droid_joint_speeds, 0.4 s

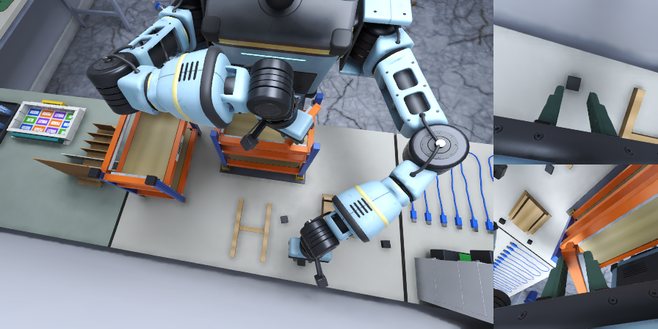R joints 130 10 -79 98 -64 84 -62, 361 79 340, -14 27 -95, -45 -88 -19, 26. L joints 115 27 -114 77 -97 60 59, 632 189 59, 26 2 -96, 8 -100 0, 36. Torso joints 436. Base. Camera 624 44 834, -33 -11 -94, -19 98 -5

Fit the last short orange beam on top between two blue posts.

[-0.10, -0.43, -0.07, 0.00, -0.10, -0.23, -0.10, 1.00, 0.01, 0.00, 0.00, 0.01, 0.00, 0.01, 0.00, 0.67, -0.003, 0.000, 0.000, 0.000]
